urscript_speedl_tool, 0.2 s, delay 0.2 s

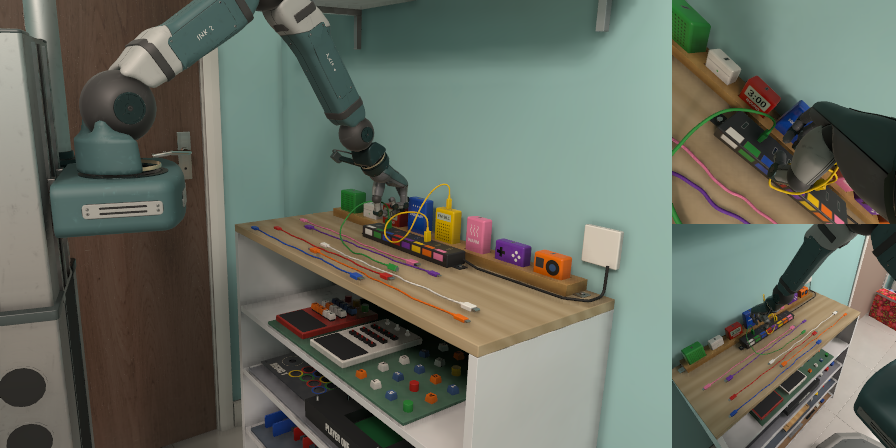R 129 310 1323, 1 100 4, 81 -3 58, 8, tips 18 31 106, 18 63 108, 6 43 74. Base. Camera 376, 0 24 97, 100 -1 0

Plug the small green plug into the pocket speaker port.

speedl(in_tool([-0.001, -0.002, -0.002, 0.00, 0.00, 0.00]), a=5)
rq_move(233)
set_thumb([0.000, 0.000, 0.000])
set_index([0.000, 0.000, 0.000])
set_middle([0.000, 0.000, 0.000])
set_base([0.000, 0.000, 0.00])
